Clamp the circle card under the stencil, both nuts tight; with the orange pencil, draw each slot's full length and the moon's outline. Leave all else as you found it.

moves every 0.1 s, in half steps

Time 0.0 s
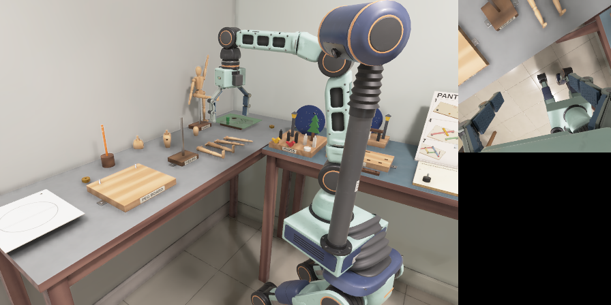C523 R502579512501600500580500560138e578522470

hold
B499501501
B496505504
B491510509
B486514514
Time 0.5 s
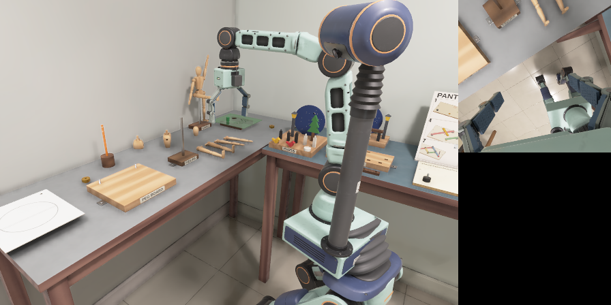C523 R501579509501600500579500561138e577522467

B482518518
B478522522
B475526525
B471530529
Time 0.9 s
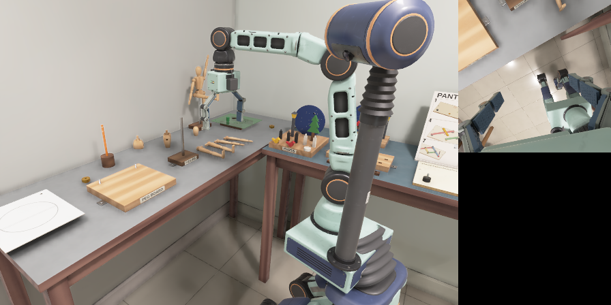C523 R496579490501600500575500566138e574522453

B469532531
B466534533
B465535534
B464536536
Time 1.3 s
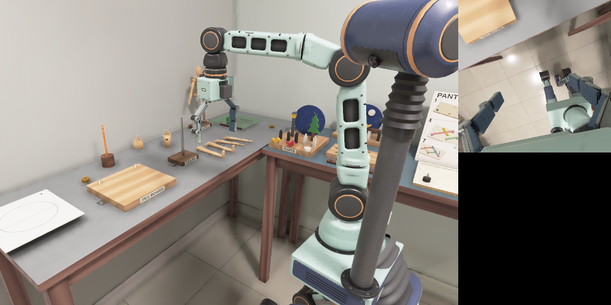C523 R490579460501600500569500573138e572522431

B464536537
B464536536
B465535534
B466534533
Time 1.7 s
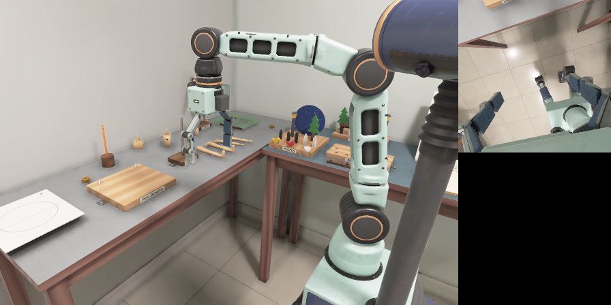C523 R488579426501600500560500580138e572522406

B469531531
B472529529
B475526526
B478523522
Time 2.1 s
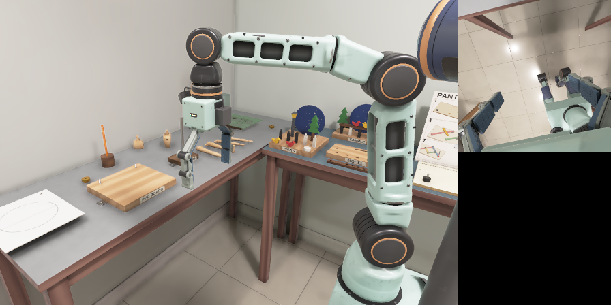C523 R488579399501600500553499585138e574522387

B482519518
B486515514
B490510510
B495505505
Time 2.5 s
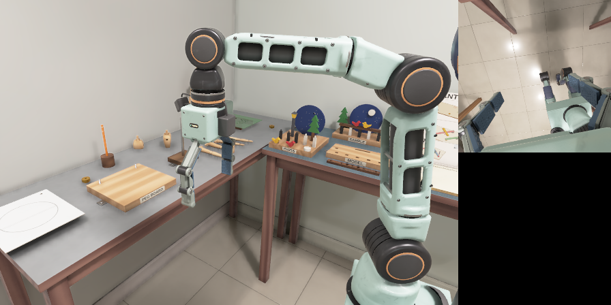C523 R490579385501600500549499587138e576522377

hold
hold
hold
hold
